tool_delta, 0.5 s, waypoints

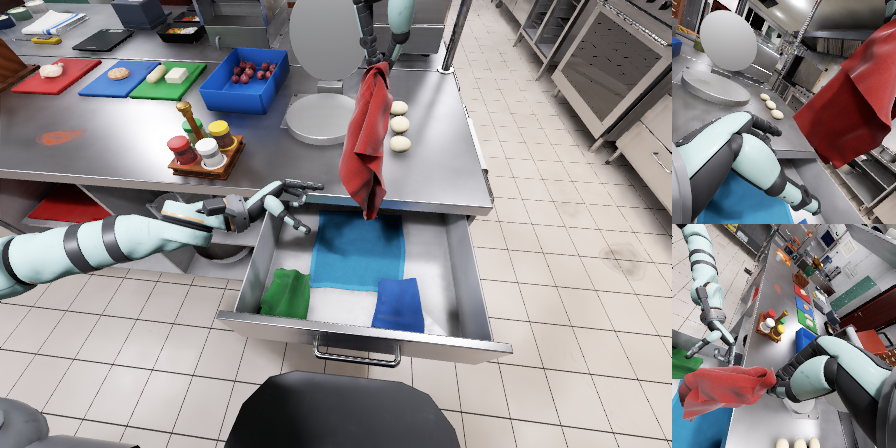R 47 147 329, 0 100 0, -82 0 57, 0, tips 13 30 106, 16 41 105, 4 32 102. L -47 361 291, 95 26 -20, -20 0 -98, 61, tips 13 10 103, 13 -89 104, 5 -37 63. Base. Head 6 46. Camera 1326, -1 82 57, 100 1 0

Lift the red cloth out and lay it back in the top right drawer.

R498505500t502523491i501487495m500500500 L502505502501484514476t500482501i500514501m500500500 B500500500 E501500
